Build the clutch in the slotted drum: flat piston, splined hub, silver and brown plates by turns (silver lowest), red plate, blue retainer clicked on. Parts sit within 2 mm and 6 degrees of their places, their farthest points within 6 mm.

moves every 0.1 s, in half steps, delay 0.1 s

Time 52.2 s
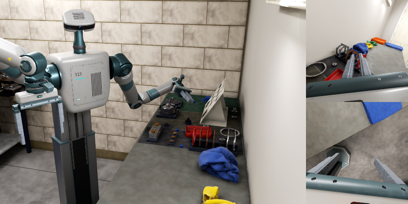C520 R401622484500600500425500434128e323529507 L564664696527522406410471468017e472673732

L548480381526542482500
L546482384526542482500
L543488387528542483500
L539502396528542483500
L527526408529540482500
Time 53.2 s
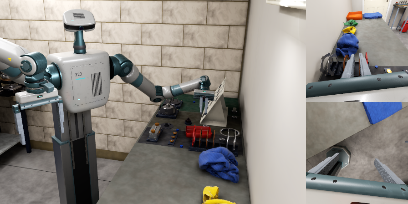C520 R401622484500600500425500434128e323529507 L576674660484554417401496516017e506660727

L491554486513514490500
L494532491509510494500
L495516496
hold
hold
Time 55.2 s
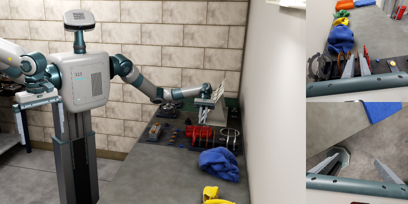C520 R401622484500600500425500434128e323529507 L574687653480561423403500525017e506663724

L492518474
L492510484
L495504494
hold
hold
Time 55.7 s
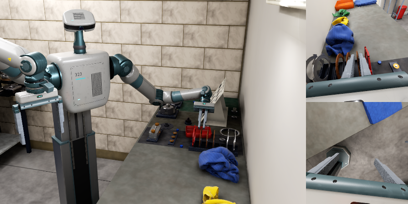C520 R401622484500600500425500434128e323529507 L573689649480560423403500525017e506665723

L497498500500500500483
hold
hold
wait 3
L497472500
L497442500
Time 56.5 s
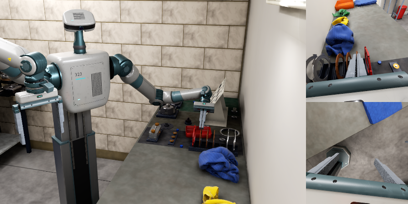C520 R401622484500600500425500434128e323529507 L573689649480560423403500525002e506664723

L498402496497498500500
L496376489496496502500e524464518
L491362473487488508500
L487362455480480513500
L482376444472472517500
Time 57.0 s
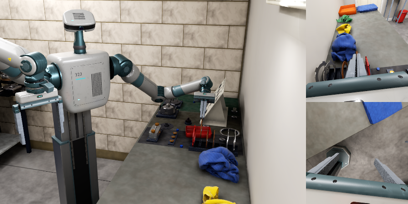C520 R401622484500600500425500434128e323529507 L572667646483557419402498519002e509660725

L481392443468468519500
L477414465467466520500
L474436495467464520500
L470462540468464519500
L466482577469462517500
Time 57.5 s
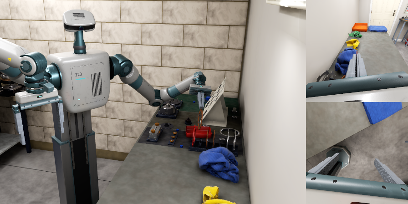C520 R401622484500600500425500434128e323529507 L568651640498537407401487497002e500669723

L465500609471462518500
L462512627472462517500
L461520637472462517500
L461522641473462515500
L461524644474462518500
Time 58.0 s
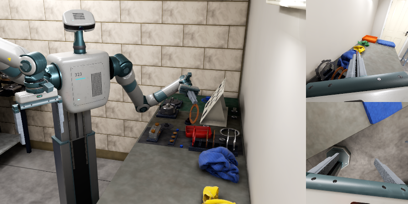C520 R401622484500600500425500434128e323529507 L562652664520520404407473475002e474679724

L463524645475462516500
L463524645474462518500
L463524645473462515500
L461524647472462517500
L461524647472464517500
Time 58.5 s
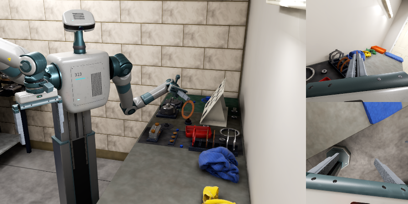C520 R401622484500600500425500434128e323529507 L555657692543507410420457458002e453683723

L461526647472464517500
L459526647471464515500
L459528647471464515500
L456528647468466516500
L457528646468466516500
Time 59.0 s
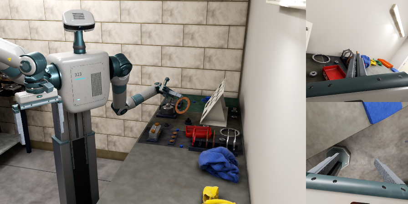C520 R401622484500600500425500434128e323529507 L547663721563497423437440451002e440682722

L454530646467468517500
L454530646465468516500
L451532646465468516500
L451532646463468515500
L450534645463470515500
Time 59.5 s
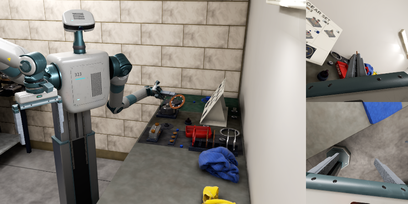C520 R400622484500600500425500434128e323529507 L538669750579489440455422456002e433679724

L451534644463470515500
L450534645463470515500
L451534646463470515500
L450536645463470515500
L453540638463470515500
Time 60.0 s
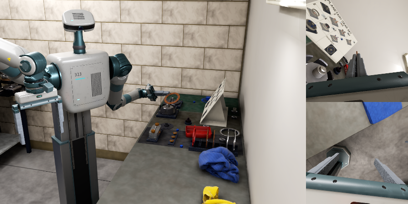C520 R400622484500600500425500434128e323529507 L529676779591485460471409469002e431674730

L454546626462468517500
L459558600464466518500
L466570572465466519500
L474578538468466519500
L479580514469468517500
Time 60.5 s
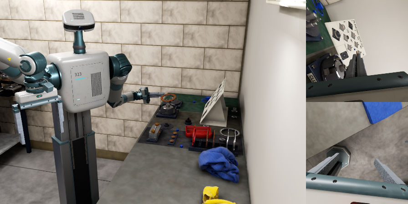C520 R400622485500600500425500434128e323529507 L521688798598490485488402488002e429673731

L486572499473472515500
L489562494478478513500
L492548494484484511500
L494534498490488507500
hold
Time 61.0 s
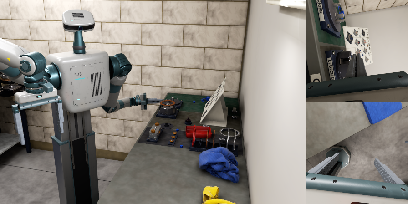C520 R400622484500600500425500434128e323529507 L519699798600498501498400501002e423679721

hold
L500502500
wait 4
L502500501
hold
hold
hold
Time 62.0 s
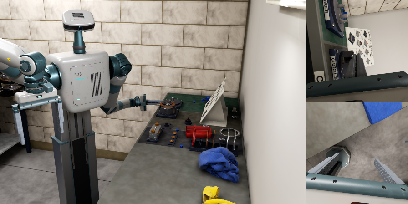C520 R400622484500600500425500434128e323529507 L519701798600498502498400502002e422680720

L502514501
L502528501
L502534501
L502530501502498501500
L503520500502498504500
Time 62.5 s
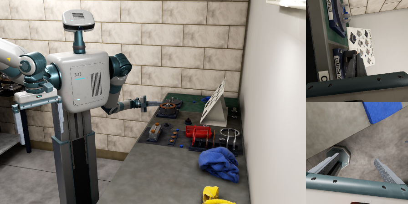C520 R400622484500600500425500434128e323529507 L519705798600498502498400502002e425680720

L502510497504500505500
L502502497
L501500498503500502500
L500498500507500508500
L500498500512500511500
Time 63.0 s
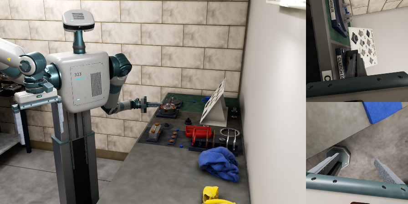C520 R400622484500600500425500434128e323529507 L519706798600501503501400499002e424680720

L500498500
hold
hold
hold
L500506500
L500512500
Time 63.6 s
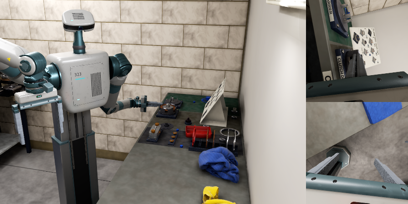C520 R400622484500600500425500434128e323529507 L519706798600505503505400495002e422680720

L500516500
L502514501
L502510501
L499506502502500501510
L500502500502500501506
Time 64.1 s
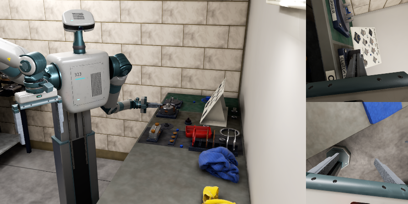C520 R400622484500600500425500434128e323529507 L519709798600505503505400495002e424680720

hold
L502502501499500502500
L498500503
L485498516500500500500
L470486530503502500506
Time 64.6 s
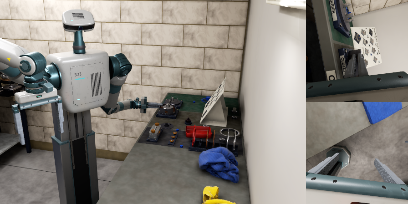C520 R400622484500600500425500434128e323529507 L519709798600506503506400494007e424680720

L465450536509512494500
L467416533517522491504
L484386518527532485500
L501382496532536484500
L523396463534536485500e510462543
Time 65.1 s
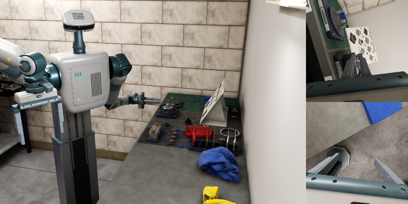C520 R400622485500600500425500434128e323529507 L514696803600501491499401484017e425671732

L546416432535536487500e510482520
L568438404535534487500e513504500
L580452388537534485500e520518490
L586462377537534485500
L587466375538534486500
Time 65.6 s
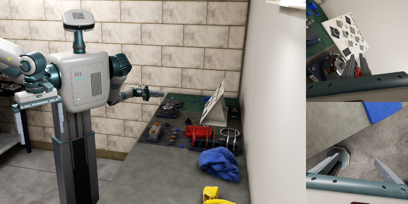C520 R400622484500600500425500434128e323529507 L524681788595496468484409463017e428671733

L588468374537534488500
L590466375537534488500
L588468374535534487500
L587468375535534487500
L586470374535534487500
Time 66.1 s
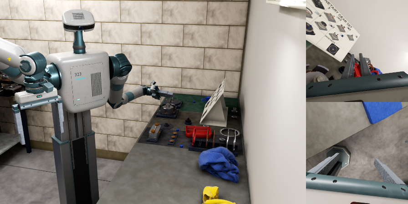C520 R400622484500600500425500434128e323529507 L542675763584499446466422447017e435675731

L586470374535536487500
L583470375535536487500
L583470375532536487500
L580472375531536486500
L578474374531538486500
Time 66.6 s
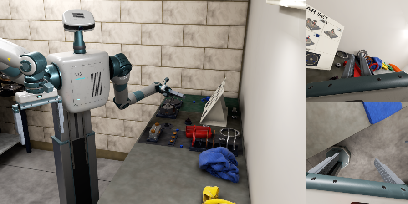C520 R401622484500600500425500434128e323529507 L559669738570507428446440441017e449675732

L577472373531540486500
L577474373531540486500
L574474373530540487500
L574474373528540486500e608468514
L571474373528540486500e613460510
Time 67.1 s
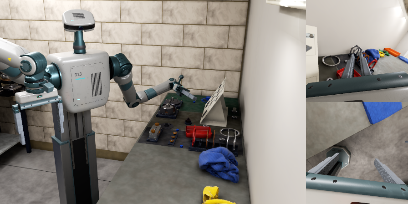C520 R401622484500600500425500434128e323529507 L574665712549518415426458448017e469671735

L571476373527542485500e619456505
L570476375528542486500
L572476376528542486500
L572474376528540486500
L570476378528540486500
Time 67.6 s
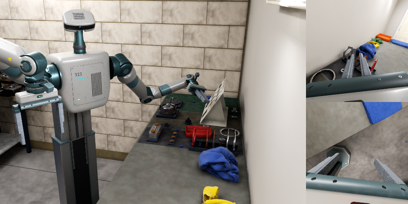C520 R401622484500600500425500434128e323529507 L589660687526531408410474466017e494661734

L569476376527540485500
L570476378527542485500
L568482381528542486500
L566492387528540486500
L555514404528538486500e615402444
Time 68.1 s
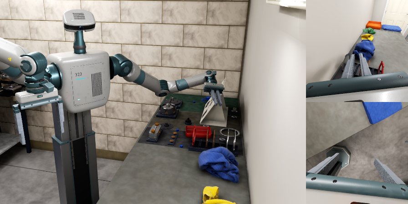C520 R401622485500600500425500434128e323529507 L603657662502546411401487491017e522644726

L545534421527534485500
L534560443527532485500
L524582455528532483500
L517592465527528485500
L513586472522526487500
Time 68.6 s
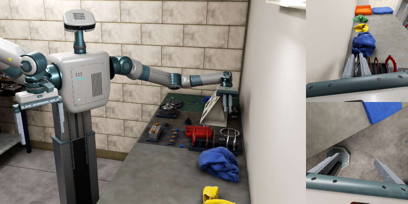C520 R401622485500600500425500434128e322529507 L612667648487562422401496514017e538634713

L507568480517518491500
L504548485513514492500
L499530492
L498514496
hold
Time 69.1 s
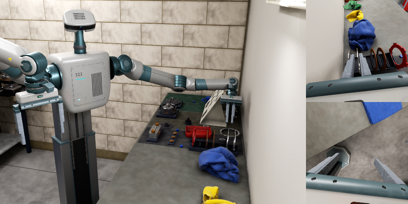C520 R401622484500600500425500434128e322529507 L613679644482570431403500525017e541635706

hold
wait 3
L496496499
L494494501
hold
hold
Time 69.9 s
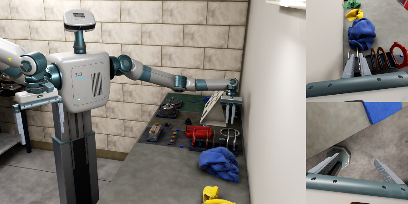C520 R401622484500600500425500434128e322529507 L613679644482570431403500525017e541635706

hold
L493510490
L490522477
L487534468
L485534466
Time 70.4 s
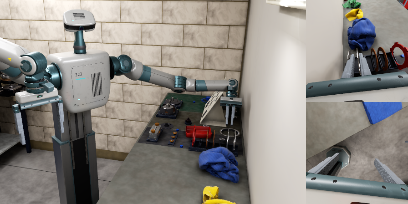C520 R401622485500600500425500434128e322529507 L613682641482570431403500525017e541637705

L487528470
L490520477
L492510487
hold
hold
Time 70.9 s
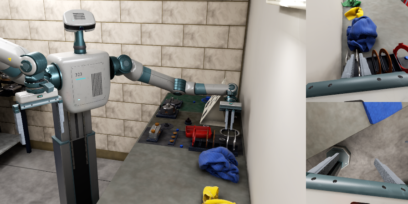C520 R401622484500600500425500434128e322529507 L611687637482570431403500525017e540640703

hold
L497498500500500500483
hold
hold
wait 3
L496470499
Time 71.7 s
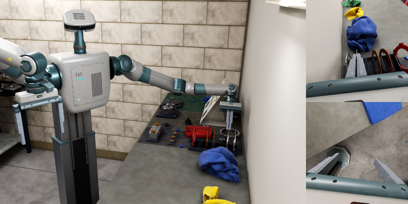C520 R401622484500600500425500434128e322529507 L611687637482570431403500525002e540640703

L496440499
L492396497497498500500
L486368492494496501500
L473356477488486506500e490466546
L459360461480478510500
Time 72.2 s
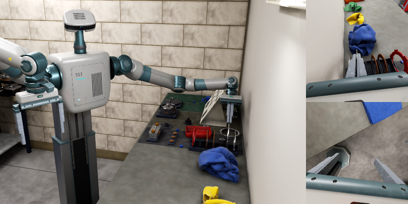C520 R401622485500600500425500434128e322529507 L610669636484569430402500522002e540634708

L445374450472470514500
L438390453468466516500
L434412475467464517500
L432434506467462517500
L434460550467462517500
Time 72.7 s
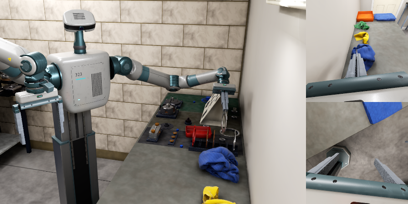C520 R401622484500600500425500434128e322529507 L599649628496553415400492500002e529641720

L435484589469460517500
L439502620471460515500
L441512634475462513500
L442518639475462513500
L442522639476464512500
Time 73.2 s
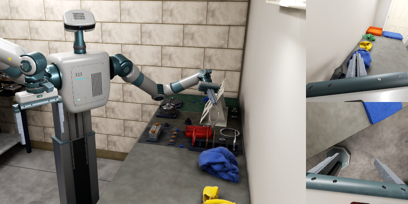C520 R401622485500600500425500434128e322529507 L588648650516536408405479476002e502661729

L441524641476464512500
L442524642476464512500
L442522642475462513500
L442524642473462512500e369542501
L442524642473462512500
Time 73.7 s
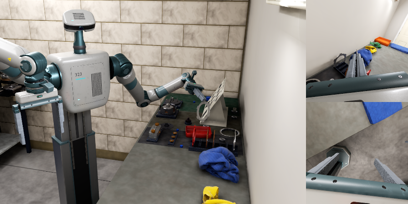C520 R401622484500600500425500434128e323529507 L577653678537524410417466457002e475672732

L442524642474464511500
L441524644473464512500
L439526642473464512500
L439526642472464514500
L438526641472466514500
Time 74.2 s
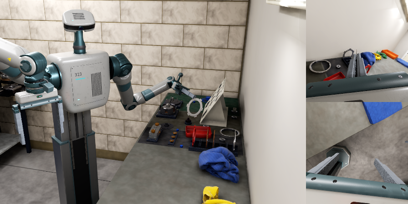C520 R401622484500600500425500434128e323529507 L566658706557512419433450445002e453677730

L437526643470466513500
L435526642470466513500
L434528643469466511500
L434528643469468511500
L432530642467470510500
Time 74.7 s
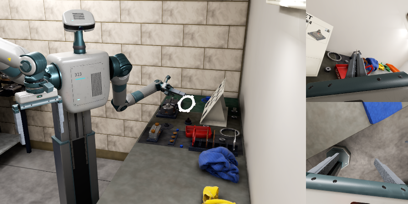C520 R401622484500600500425500434128e323529507 L553664734574503432451433444002e439678728

L432530642466470512500
L431530641466470512500
L431530641466470512500
L431532641466470512500
L431532641466470512500
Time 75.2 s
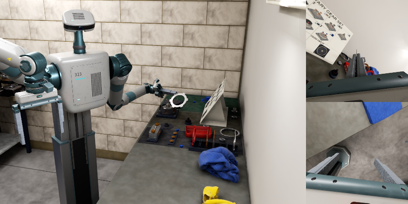C520 R400622484500600500425500434128e323529507 L540670762586496449468418452002e432675729

L431532641466470512500
L431534641466470512500
L431536636465468513500
L435542629465466513500
L443554605463464515500
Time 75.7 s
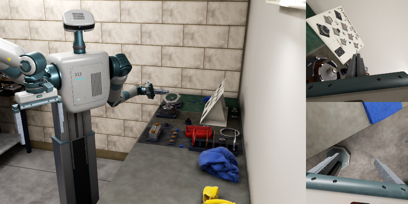C520 R400622485500600500425500434128e323529507 L527677789595494469484407468002e429670734

L452568576463464515500
L464580541466464515500
L475582516469466514500
L483576499475470513500
L486564495479476511500e464528448
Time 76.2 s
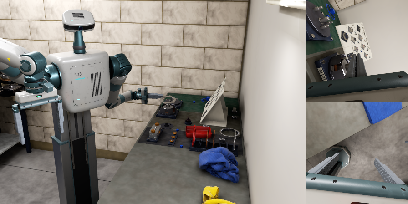C520 R400622485500600500425500434128e323529507 L520692799600500493499401488002e423675726

L491550496484482508500e473518462
L492534497488488506500e482512474
Le491508483
L498508499494496501500
hold
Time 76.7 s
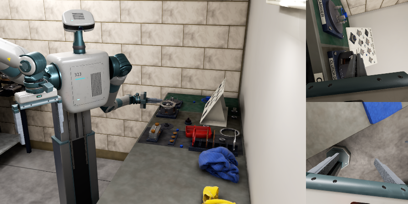C520 R400622485500600500425500434128e323529507 L518699798600504501505400496002e419678721

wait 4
L502500501
L504502501
hold
hold
hold
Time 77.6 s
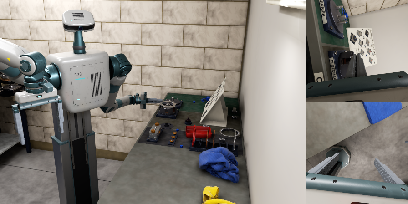C520 R400622484500600500425500434128e323529507 L519699798600504502504400496002e419678721

hold
L497508500502500501500
L497518500503500502500
L497526500505500504500
L498528499
L500528500
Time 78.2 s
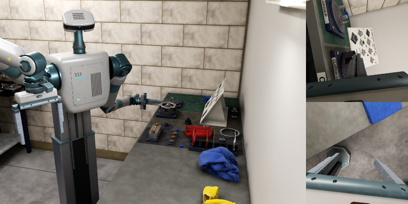C520 R400622484500600500425500434128e323529507 L518702798600506502506400494002e420678721

L500528500
L500526500502500501500
L500520500
L500514500
hold
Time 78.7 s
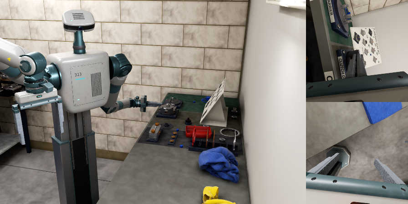C520 R400622484500600500425500434128e323529507 L518707798600507502507400493002e422679721

hold
hold
hold
L500498500500500500510
L500498500500500500506
hold
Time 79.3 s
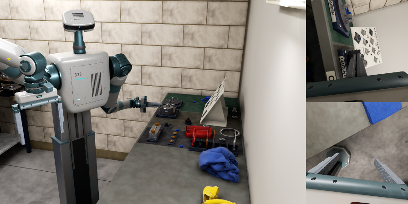C520 R400622484500600500425500434128e323529507 L518708798600507502507400493013e422679721

hold
L491498508
L475494523
L466470535505506496506
L465430536514516491500
